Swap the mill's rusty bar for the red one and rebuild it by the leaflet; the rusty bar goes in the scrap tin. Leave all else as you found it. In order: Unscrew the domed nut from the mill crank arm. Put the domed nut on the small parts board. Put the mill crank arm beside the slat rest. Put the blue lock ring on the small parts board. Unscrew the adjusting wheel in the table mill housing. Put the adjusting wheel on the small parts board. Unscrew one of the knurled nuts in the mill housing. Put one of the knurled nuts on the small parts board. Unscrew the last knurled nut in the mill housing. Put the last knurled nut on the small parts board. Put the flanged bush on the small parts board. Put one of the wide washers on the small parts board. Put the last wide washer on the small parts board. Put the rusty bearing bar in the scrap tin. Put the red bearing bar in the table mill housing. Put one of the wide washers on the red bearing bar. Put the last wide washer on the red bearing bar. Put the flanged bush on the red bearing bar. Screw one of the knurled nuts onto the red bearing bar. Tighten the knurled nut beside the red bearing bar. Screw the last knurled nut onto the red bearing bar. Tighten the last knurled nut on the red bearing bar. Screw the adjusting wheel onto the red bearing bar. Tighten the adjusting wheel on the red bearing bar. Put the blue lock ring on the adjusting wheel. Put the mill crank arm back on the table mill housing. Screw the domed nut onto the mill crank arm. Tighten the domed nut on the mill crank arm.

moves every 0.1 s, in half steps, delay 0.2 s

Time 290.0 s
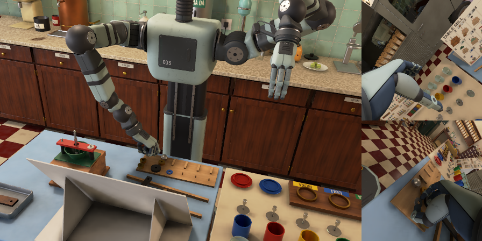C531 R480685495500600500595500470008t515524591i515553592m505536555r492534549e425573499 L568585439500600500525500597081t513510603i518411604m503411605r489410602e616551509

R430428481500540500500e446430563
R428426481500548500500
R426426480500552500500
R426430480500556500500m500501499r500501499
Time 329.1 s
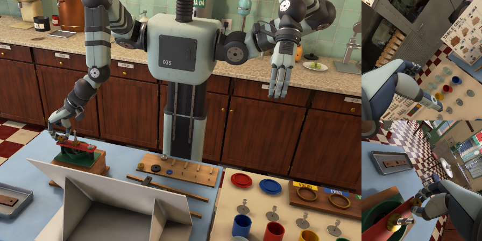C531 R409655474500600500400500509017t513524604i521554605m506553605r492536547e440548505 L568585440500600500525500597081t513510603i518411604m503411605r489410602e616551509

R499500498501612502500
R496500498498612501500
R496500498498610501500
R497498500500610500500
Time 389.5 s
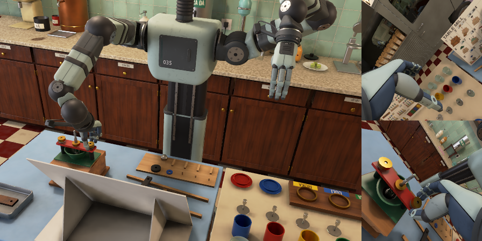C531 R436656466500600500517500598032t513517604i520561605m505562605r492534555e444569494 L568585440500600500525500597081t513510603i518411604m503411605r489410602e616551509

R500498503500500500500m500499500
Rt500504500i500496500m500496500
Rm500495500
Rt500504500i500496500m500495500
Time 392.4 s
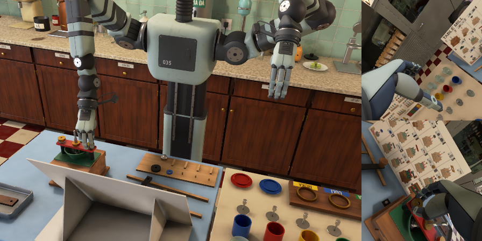C531 R436656467500600500484500401017t512525604i520553605m505556605r492536547e424544516 L568585439500600500525500597081t513510603i518411604m503411605r489410602e616551509

R498500501500582503500e592510454
R498500501500586503500
R497500503501598502500
R496500501500608500500
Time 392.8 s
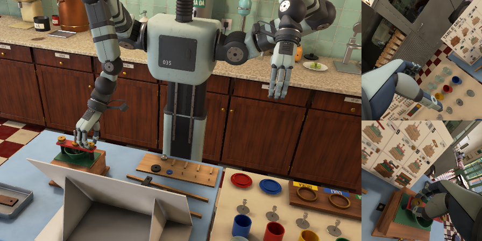C531 R436656466500600500436500423017t513525604i520554605m505555605r492536547e438544509 L568586439500600500525500597081t513510603i518411604m503411605r489410602e616551509

R496500501498610501500
R497500503500610503500
R497500503500610503500
R497498503500610503500
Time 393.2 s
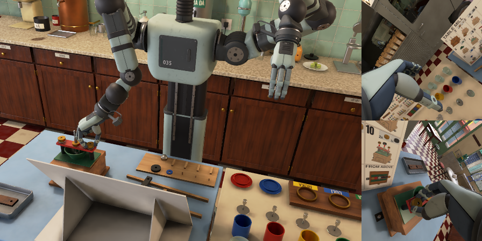C531 R436656466500600500400500503017t513524604i519554605m505555605r492536547e452553500 L568585440500600500525500597081t513510603i518411604m503411605r489410602e616551509

R497498503500610500500
R497500503500610500500e503558476
R498500504498610501500
R500498503498608501500e494548484
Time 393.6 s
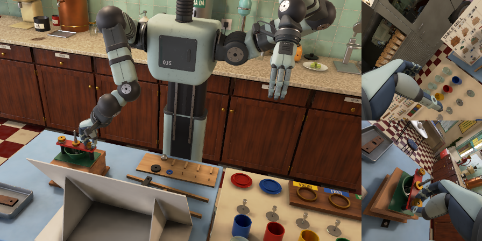C531 R436656466500600500436500577017t512524604i519553605m505555605r492536547e452565495 L567585439500600500525500597081t513510603i518411604m503411605r489410602e616551509

R500500503500608500500
R500500503500608500500e443528499
R501500504497610500500e407514512
R501500504499592498500e401510520
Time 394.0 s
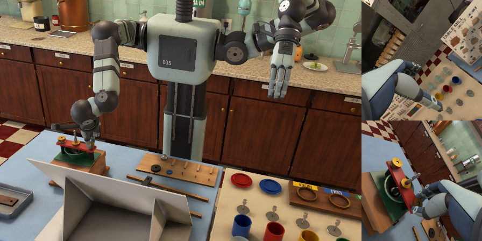C531 R436656466499600500503500600017t511525604i520554605m506556606r492536547e449572492 L567585440500600500525500597081t513510603i518411604m503411605r489410602e616551509

R501500502499550498500
R503500500500514500500t507517494i499493498m499487495
hold
R504500502
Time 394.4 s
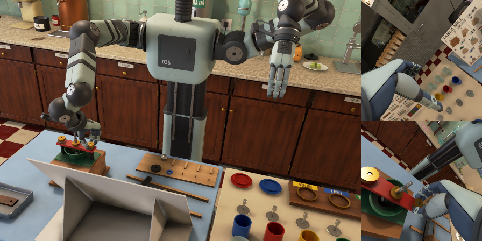C531 R435656467500600500554500584017t508525604i520553605m506557606r492536547e432574496 L567585440500600500525500597081t513510603i518411604m503411605r489410602e616551509

hold
hold
Rt505510497i498496499m500493497
Rt501502500i500499500m500499500
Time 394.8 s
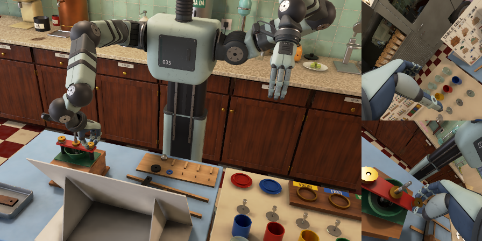C531 R435656467500600501554499584017t510525604i521553605m505555606r492536547e432574496 L567585440500600500525500597081t513510603i518411604m503411605r489410602e616551509

Rt500499500i500501500m500501500
hold
Rt501500500i500501500m500501500
Rt501499500i500501500m500501500
Rt500496500i500503500m500504500
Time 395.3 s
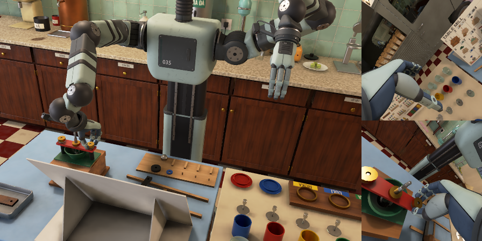C531 R436656466500600501553500585020t509523604i522555605m505557606r492536547e432574496 L567585440500600500525500597081t513510603i518411604m503411605r489410602e616551509

Rt501491500i499508500m500507500r500499503
Rt502489500i498512499m500509499r500499504
Rt502490500m500509499r500500505
Ri499506500r500499505
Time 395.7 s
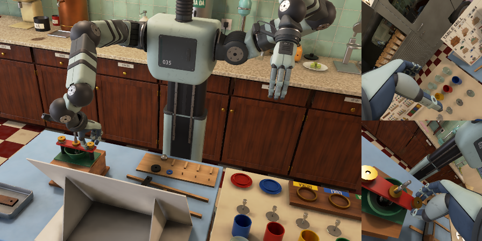C531 R436656466500600500553500585031t510518604i521561605m505562606r492536548e432574496 L567585440500600500525500597081t513510603i518411604m503411605r489410602e616551509

Rt501497500m500503500r500499504
Rr500499503
Rr500499502
R500492503500494500500
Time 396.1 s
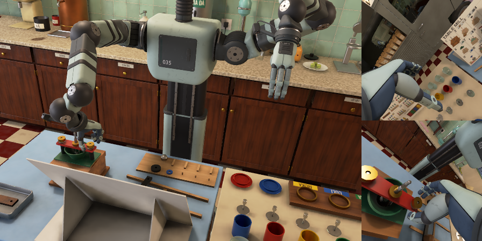C531 R436656466500600500553500585046t512510604i520569605m505569605r492534554e432574496 L567585440500600500525500597081t513510603i518411604m503411605r489410602e616551509

R500474503500482500500
R507460505499464498500
R525462513499438498500
R543474518500418500500
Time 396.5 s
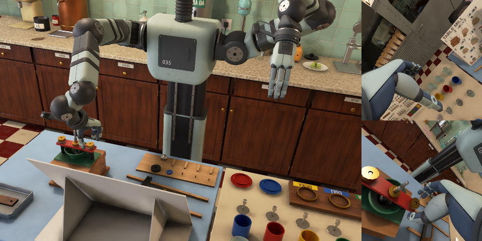C531 R436652466500600500545500590046t512510604i520569605m505569605r492534555e435572495 L567585439500600500525500597081t513510603i518411604m503411605r489410602e616551509

R551490519500406500500
R551504519500400500500
R546510519502398499500
R541512517502398499500
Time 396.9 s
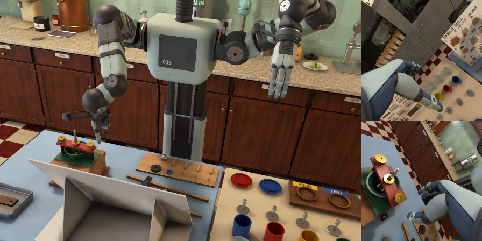C531 R446648469500600500482500598046t512510604i520569605m505569605r492534555e451561496 L568585440500600500525500597081t513510603i518411604m503411605r489410602e616551509

R537516515499400498500e554476519
R536518514499400498500e522488510
R536518514500398500500e494500500
R533518514500398500500e494498500
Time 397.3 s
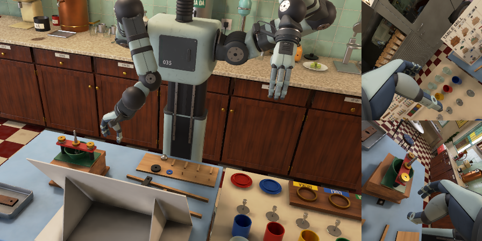C531 R455652472500600500418500558046t512510604i520569605m505569605r492534555e465554500 L568585440500600500525500597081t513510603i518411604m503411605r489410602e616551509

R532518512500398500500e494498500
R533518511499398498500e498496501
R532522512500398497500e487504498
R532522512499400498500e485506495
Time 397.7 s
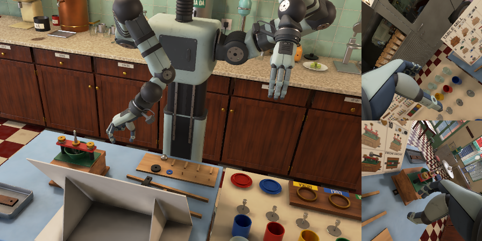C531 R462656474499600501401500483046t512510604i520569605m505569605r492534555e464553500 L567585439500600500525500597081t513510603i518411604m503411605r489410602e616551509

R532522512499400498500e482504495
R529522512500400497500
R529524512500400497500
R527524513499406498500e441502496
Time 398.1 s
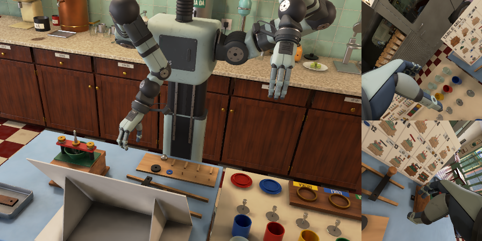C531 R470662477500600501449500414046t512510604i520569605m505569605r492534555e460554499 L568585440500600500525500597081t513510603i518411604m503411605r489410602e616551509

R523520511499418498500e447494504
R521518508500428497500e451492508
R522518507500432497500e454498506
R524518506499430498500e463510500
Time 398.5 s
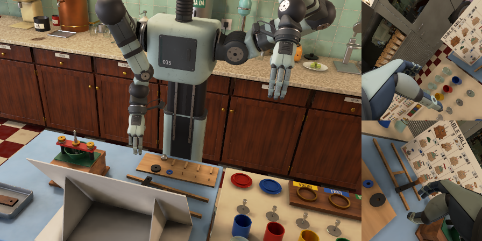C531 R475666479499600501504501400046t512510604i520569605m505569605r492534555e452554499 L567585440500600500525500597081t513510603i518411604m503411605r489410602e616551509

R525520504497428497500e458522494
R529524506500422497500
R536534508500410497500
R539542511500408497500
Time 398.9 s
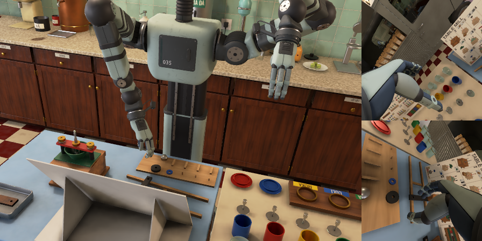C531 R481671480499600500555501416046t512510604i520569605m505569605r492534555e444556499 L568585440500600500525500597081t513510603i518411604m503411605r489410602e616551509

R533550511500418497500
R524550509500438497500
R511540506499466498500
R501526504500488500500
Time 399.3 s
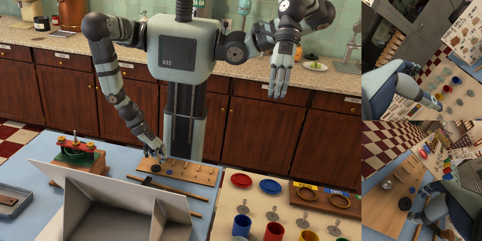C531 R489682482500600500595500469046t512510604i520569605m505569605r492534555e442570494 L568585439500600500525500597081t513510603i518411604m503411605r489410602e616551509

hold
R497502503500500500500
hold
hold
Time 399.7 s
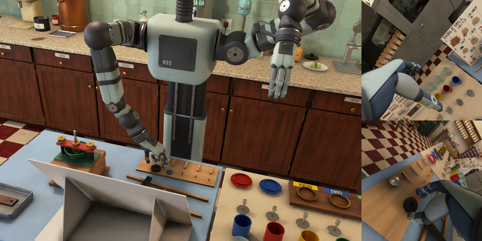C531 R490686482500600500597500474046t512510604i520569605m505569605r492534555e443573493 L567585440500600500525500597081t513510603i518411604m503411605r489410602e616551509

hold
R498498501
hold
R498498501
hold
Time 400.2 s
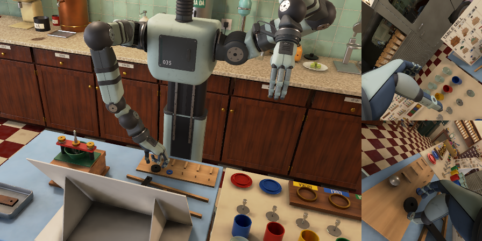C531 R490686482500600500597500474046t512510604i520569605m505569605r492534555e443573493 L568585440500600500525500597081t513510603i518411604m503411605r489410602e616551509

hold
R500510503
R500522503
R498524504
R497520503
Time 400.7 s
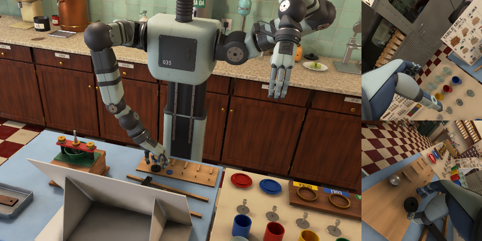C531 R490687482500600500597500474046t512510604i520569605m505569605r492534555e443574493 L567585440500600500525500597081t513510603i518411604m503411605r489410602e616551509

R500512503
hold
hold
hold
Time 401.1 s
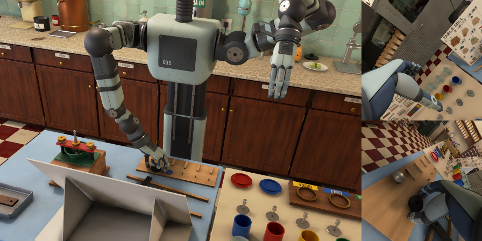C531 R490691482500600500597500474046t512510604i520569605m505568605r492534555e443578492 L567585440500600500525500597081t513510603i518411604m503411605r489410602e616551509

Rt500502500i500498500m500499500
Rt500506500i500495500m500495500
hold
Ri500495500m500495500
Rt500504500i500495500m500496500
R497500503i500495500m500496500
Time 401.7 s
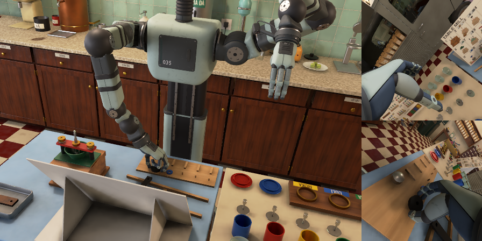C531 R490691482500600500597500474037t512515604i520565605m505564605r492534555e443578492 L567585440500600500525500597081t513510603i518411604m503411605r489410602e616551509

Rt500503500i500495500m500496500
Rt501500500i500499500m501500500
Rt501506499i499497499m500498499
Rt501512498i499494499m500496499r500500498
R498498501t501516497i499492498m499493498
R500488503r500500497
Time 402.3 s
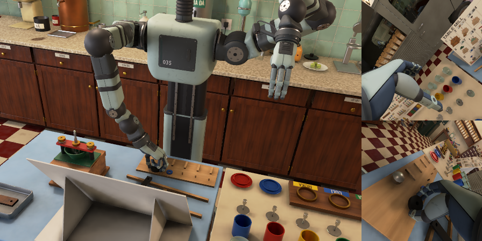C531 R490691482500600500597500474032t513516604i520561605m505561605r492534555e443578492 L567585440500600500525500597081t513510603i518411604m503411605r489410602e616551509

R500476503t501515497i499491498m500492498
R494458500500496500500r500500498
R486444499500488500500r500500498
R463432495499476498500r500500498
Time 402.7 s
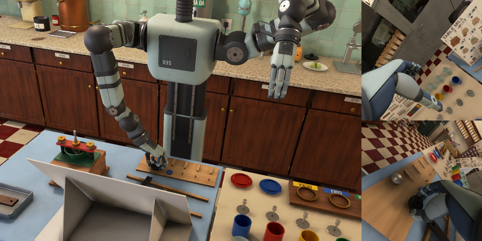C531 R490687482500600501597500475030t512518604i520560605m505561605r492534552e443576493 L567585439500600500525500597081t513510603i518411604m503411605r489410602e616551509

R442424492499462498500
R430420490500448500500r500500498
R424418487500438500500
R422418484502430499500
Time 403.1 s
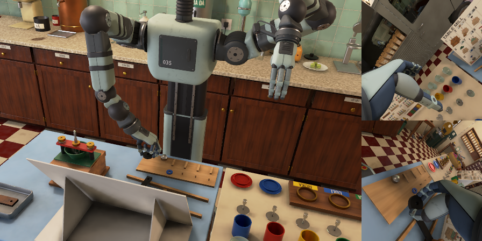C531 R481672481500600500600500497030t512517604i520560605m505560605r492534550e440562497 L567585440500600500525500597081t513510603i518411604m503411605r489410602e616551509

R420422485502422499500r500501498
R416426486500418500500
R412432484500418500500
R406438484500422500500
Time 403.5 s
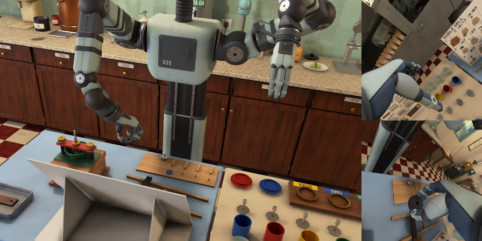C531 R464655477500600500587500549030t512517604i520560605m505560605r492534548e439552503 L567585440500600500525500597081t513510603i518411604m503411605r489410602e616551509

R402444482500426500500r500501500
R398456483500434500500
R396470485500442500500
R405484485500456500500
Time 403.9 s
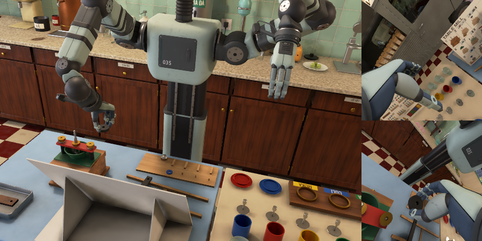C531 R443642473500600500547500588030t512517604i520560605m505560605r492535547e441551503 L567585440500600500525500597081t513510603i518411604m503411605r489410602e616551509

R419498486501470502500
R448512492501484502500
R475520498498494501500
R491514502498498501500
